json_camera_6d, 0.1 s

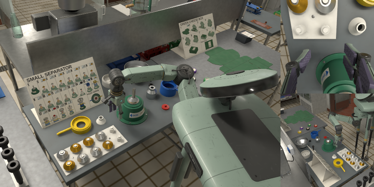R -132 106 1391, -7 75 65, -61 -55 57, 66. Base. Camera 1130, 8 -76 -65
{"arm": {"position": [-0.132, 0.106, 1.391], "rotation": [-0.789, 0.361, -0.498, -0.611, -0.550, 0.569], "gripper": 0.066}, "base": [0.000, 0.000, 0.000]}

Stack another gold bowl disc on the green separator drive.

{"arm": {"position": [-0.152, 0.154, 1.371], "rotation": [-0.788, 0.357, -0.502, -0.612, -0.550, 0.569], "gripper": 0.066}, "base": [0.000, 0.000, 0.000]}
